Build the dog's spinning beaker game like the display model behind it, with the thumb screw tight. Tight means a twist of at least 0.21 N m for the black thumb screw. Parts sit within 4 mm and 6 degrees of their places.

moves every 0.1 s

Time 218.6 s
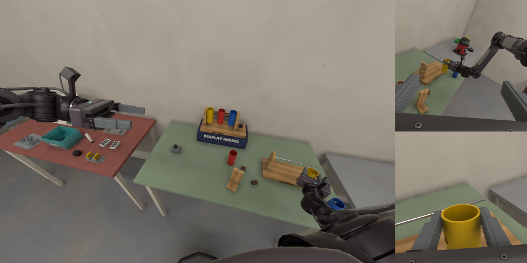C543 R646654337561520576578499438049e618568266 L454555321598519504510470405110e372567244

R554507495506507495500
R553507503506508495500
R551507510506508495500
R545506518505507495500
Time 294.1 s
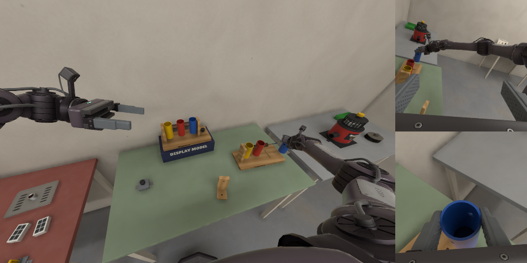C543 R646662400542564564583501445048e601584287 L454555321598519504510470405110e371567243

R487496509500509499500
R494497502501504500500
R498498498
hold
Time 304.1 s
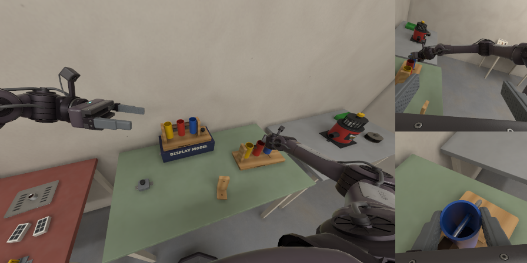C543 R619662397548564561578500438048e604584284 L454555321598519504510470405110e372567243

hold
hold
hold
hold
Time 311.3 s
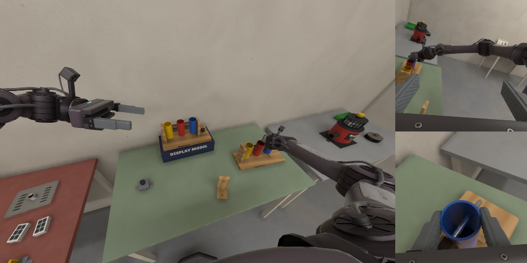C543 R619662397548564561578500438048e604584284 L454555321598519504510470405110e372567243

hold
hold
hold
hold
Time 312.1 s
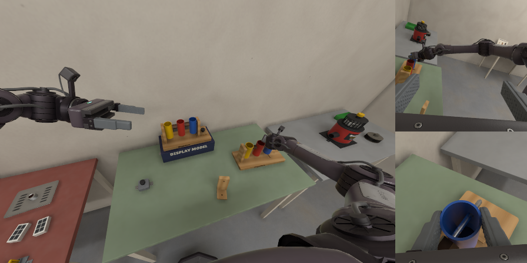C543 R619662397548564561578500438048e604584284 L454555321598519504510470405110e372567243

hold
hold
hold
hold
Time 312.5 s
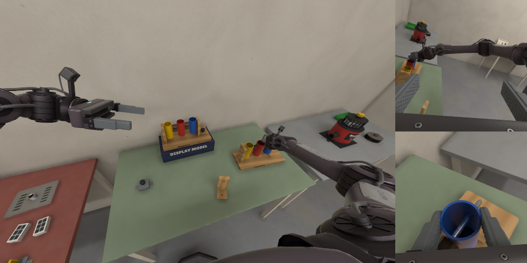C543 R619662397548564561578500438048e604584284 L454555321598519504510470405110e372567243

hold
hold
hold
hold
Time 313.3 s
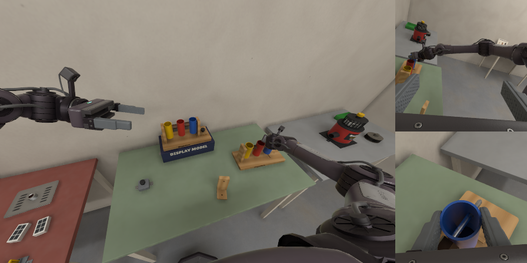C543 R619662397548564561578500438048e604584284 L454555321598519504510470405110e372567243

hold
hold
hold
hold
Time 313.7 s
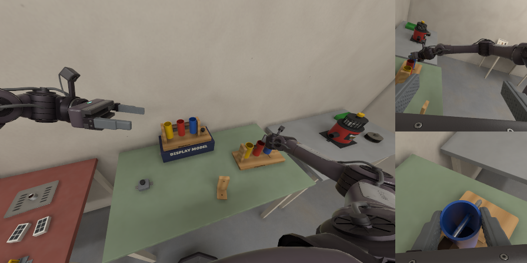C543 R619662397548564561578500438048e604584284 L454555321598519504510470405110e372567243

hold
hold
hold
hold
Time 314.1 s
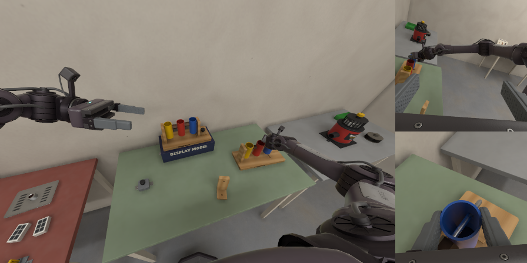C543 R619662397548564561578500438048e604584284 L454555321598519504510470405110e372567243

hold
hold
hold
hold
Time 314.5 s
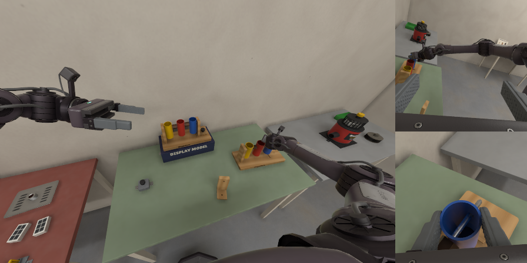C543 R619662397548564561578500438048e604584284 L454555321598519504510470405110e372567243

hold
hold
hold
hold
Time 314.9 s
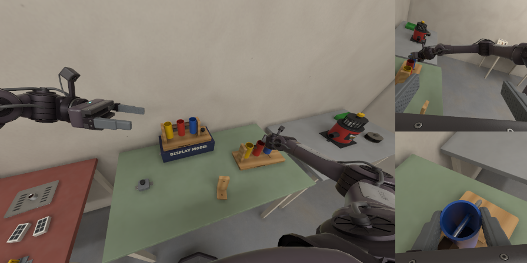C543 R619662397548564561578500438048e604584284 L454555321598519504510470405110e372567243

hold
hold
hold
hold
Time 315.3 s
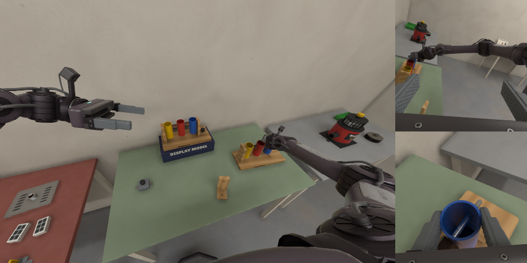C543 R619662397548564561578500438048e604584284 L454555321598519504510470405110e372567243

hold
hold
hold
hold
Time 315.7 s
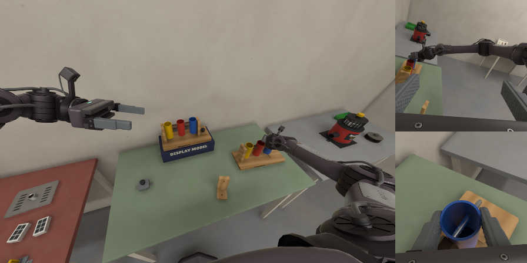C543 R619662397548564561578500438048e604584284 L454555321598519504510470405110e372567243

R499498499500500500510
hold
hold
hold
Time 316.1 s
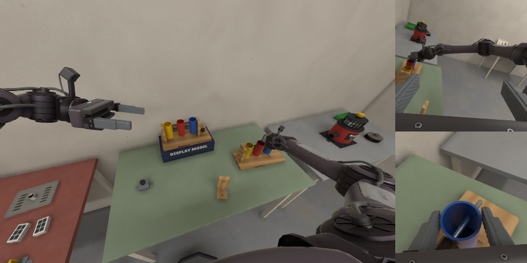C543 R619662397547564560578500438053e603584284 L454555321598519504510470405110e372567243

hold
hold
R499497497
R498492496
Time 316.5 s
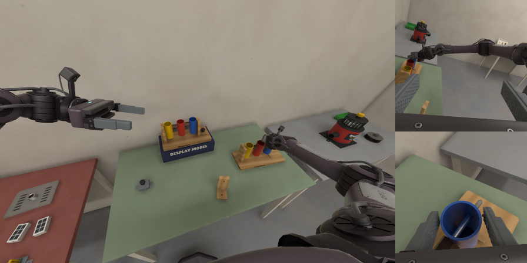C543 R619661397547564560578500438058e604584284 L454555321598519504510470405110e372567243

R495483493
R491473488
R486467484499498500521
R481467482499497501500
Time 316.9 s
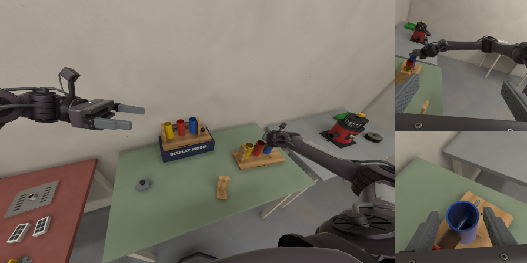C543 R615651392547564561579500439058e609578280 L454555321598519504510470405110e372567243

R475471479499496501500
R468478475499494501500
R462485471498492501500
R459491468498492501500
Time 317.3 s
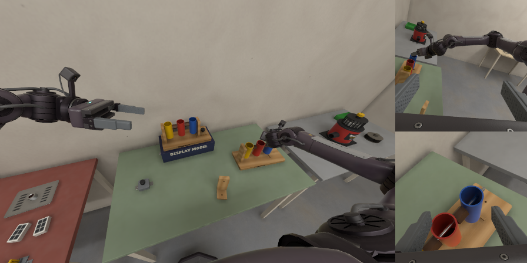C543 R601642383540566564584500446079e614568275 L454555321598519504510470405110e372567243

R458495466498492501500
R458497466498491501500
R458498467498491501500
R458501466498492501500
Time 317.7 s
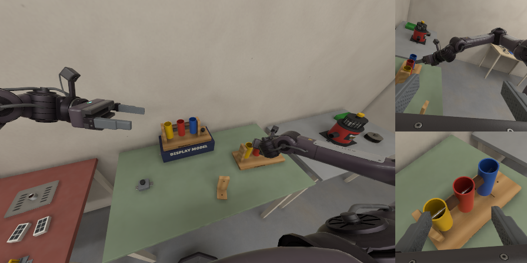C543 R583640369531568566591500458079e617562272 L454555321598519504510470405110e372567243

R458502467498492501500
R458504467498492501500
R459507467498492501500
R459509467498492500500
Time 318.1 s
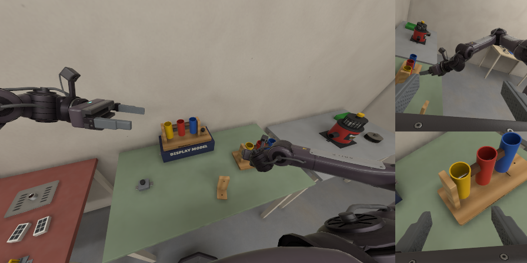C543 R565642354522570568595500469079e617564272 L454555321598519504510470405110e372567243

R460511468498492500500
R460514468498492501500
R461517468498492501500
R461520470499492501500
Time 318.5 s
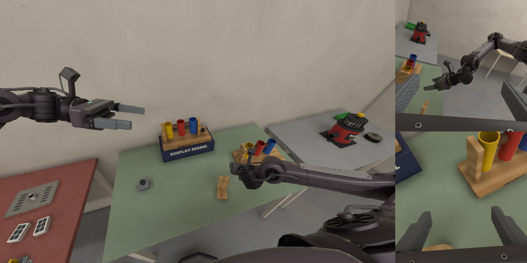C543 R547649341513573567598500481079e615571273 L454555321598519504510470405110e372567244

R463521471499492500500
R468520473499493500500
R474518479499494500500
R483513485
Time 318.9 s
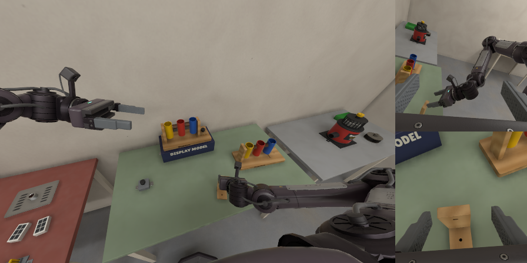C543 R533658330506574567600500491079e610579279 L454555321598519504510470405110e372567244

R491508490500498500500
hold
R500501496
hold
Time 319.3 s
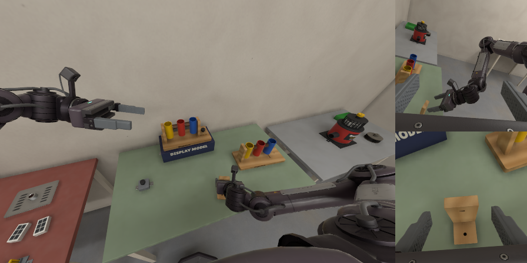C543 R531660328505574567600500493079e607580282 L454555321598519504510470405110e372567243

hold
hold
hold
R500501497
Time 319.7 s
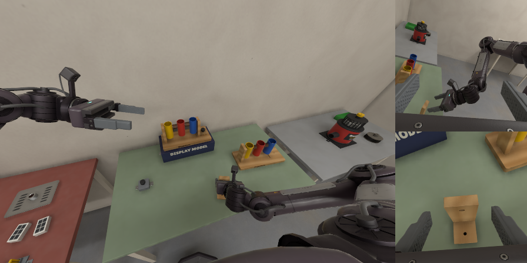C543 R531660328505574567600500493079e607580282 L454555321598519504510470405110e372567244

hold
hold
hold
hold
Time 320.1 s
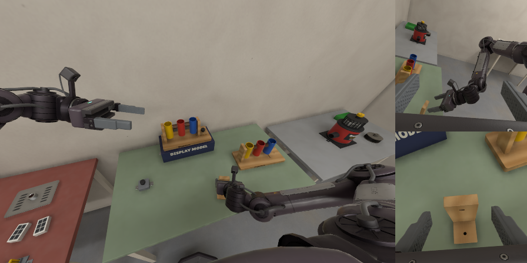C543 R531660328505574567600500493079e607580282 L454555321598519504510470405110e372567244

hold
hold
hold
hold
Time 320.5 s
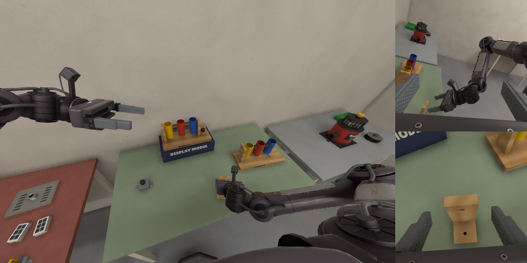C543 R531660328505574567600500493079e607580282 L454555321598519504510470405110e372567244

hold
hold
hold
hold
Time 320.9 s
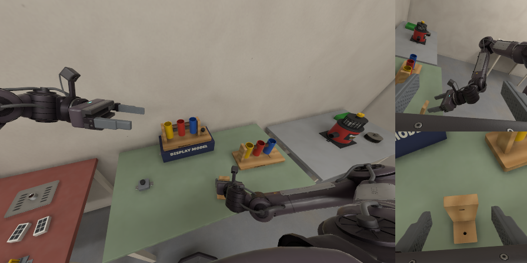C543 R531660328505574567600500493079e607580282 L454555321598519504510470405110e372567244

hold
hold
hold
hold
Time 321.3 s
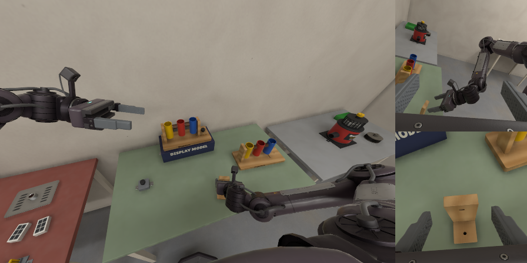C543 R531660328505574567600500493079e607580282 L454555321598519504510470405110e372567244

hold
hold
hold
hold
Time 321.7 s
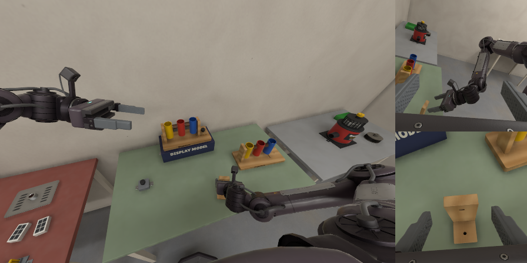C543 R531660328505574567600500493079e607580282 L454555321598519504510470405110e372567244

R501503500
R501508504500500500490
R501514509
R501519513500499500500
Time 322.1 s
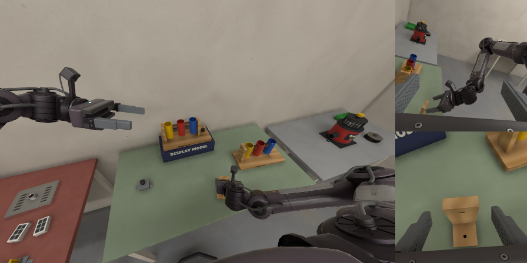C543 R531664331505574567600500493079e607582282 L454555321598519504510470405110e372567244

R501519514
R501516513
R501511509
R501507505
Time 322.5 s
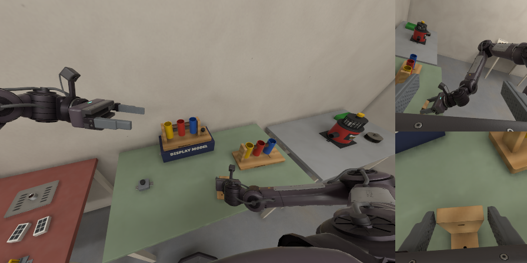C543 R532671337505574567600500494069e605585282 L454555321598519504510470405110e372567243

hold
hold
hold
R500500499500500500479
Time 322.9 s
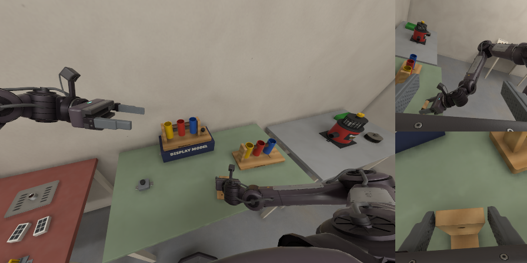C543 R532672337504574567600500494069e605586282 L454555321598519504510470405110e372567244

hold
hold
hold
hold
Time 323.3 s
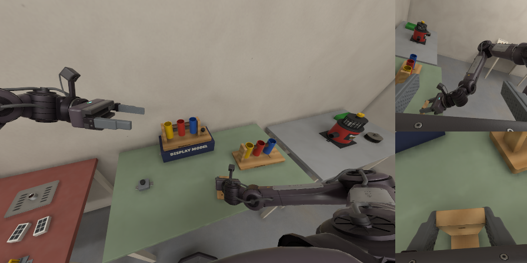C543 R531672337504574567600500494056e605586282 L454555321598519504510470405110e372567243

hold
hold
R500499498500500500490
hold
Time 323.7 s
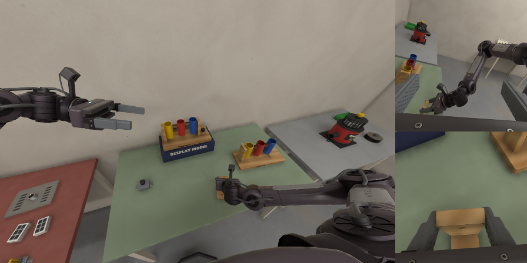C543 R531672337504575567600500494056e605586282 L454555321598519504510470405110e372567243

hold
R500499499
hold
hold
